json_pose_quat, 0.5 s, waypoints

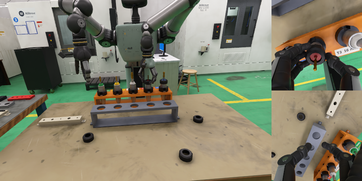R 597 -258 268, 0 1 -100, -87 -49 -1, 23, tips 0 -21 145, 23 103 129, 0 20 147, -23 103 129. L 381 52 169, 0 0 -100, -39 -92 0, 43, tips 0 29 145, 23 -22 145, 0 -32 147, -23 -22 145. Base. Camera 1265 -27 450, -93 0 -36, 2 100 -5
{"right": {"position": [0.597, -0.258, 0.268], "rotation": [0.005, -0.864, 0.503, 0.002], "gripper": 0.023, "thumb": [0.000, -0.021, 0.145], "index": [0.023, 0.103, 0.129], "middle": [0.000, 0.020, 0.147], "ring": [-0.023, 0.103, 0.129]}, "left": {"position": [0.381, 0.052, 0.169], "rotation": [0.002, -0.980, 0.197, 0.000], "gripper": 0.043, "thumb": [0.000, 0.029, 0.145], "index": [0.023, -0.022, 0.145], "middle": [0.000, -0.032, 0.147], "ring": [-0.023, -0.022, 0.145]}, "base": [0.000, 0.000, 0.000]}

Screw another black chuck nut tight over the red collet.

{"right": {"rotation": [0.004, -0.864, 0.503, 0.001], "thumb": [0.000, -0.022, 0.145], "index": [0.023, 0.102, 0.129]}, "left": {"position": [0.379, 0.054, 0.168], "rotation": [-0.003, -0.742, 0.670, -0.002], "gripper": 0.028, "thumb": [0.000, 0.006, 0.137], "index": [0.023, -0.015, 0.143], "middle": [0.000, -0.011, 0.142], "ring": [-0.023, -0.016, 0.144]}, "base": [0.000, 0.000, 0.001]}
